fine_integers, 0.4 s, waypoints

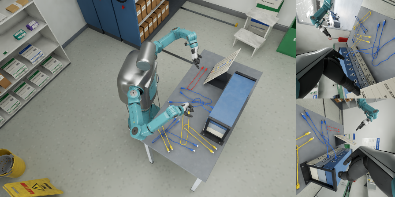R 515 -272 1190, 65 0 -76, 0 100 1, 15, tips 15 26 124, 15 68 125, 6 44 74. L 484 219 1175, 61 1 -79, 0 100 1, 72, tips 15 12 123, 15 -105 124, 6 -43 74. Base. Camera 533 -976 2526, -23 47 -85, 95 30 -9
51489,-27172,119025,59,24308,85,1481,1513,2594,12446,1529,6793,12512,643,4356,7432,48383,21881,117544,62,24889,98,7163,1518,1229,12299,1531,-10545,12370,634,-4323,7438,0,0,0

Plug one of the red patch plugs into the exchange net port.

51432,-26778,119145,23,24321,-26,1477,1504,2607,12446,1504,6784,12511,641,4371,7472,48291,22208,117520,52,24881,52,7166,1517,1196,12310,1561,-10568,12420,635,-4317,7405,-39,178,3
